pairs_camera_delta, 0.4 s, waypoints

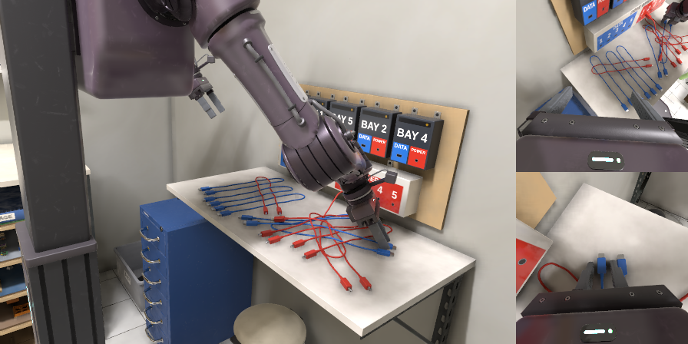R 309 170 926, 48 87 10, -33 28 -90, 30. L -139 -203 1266, 57 80 17, -15 30 -94, 110. Base. Camera 453, 5 -95 -31

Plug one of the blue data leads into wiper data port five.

R: position x=+0 y=+0 z=+1 rotation rx=+0.2 ry=+0.0 rz=+0.2 grip=-30 | L: position x=+0 y=+0 z=+0 | base forward=+0 left=+0 turn_left=+0.0
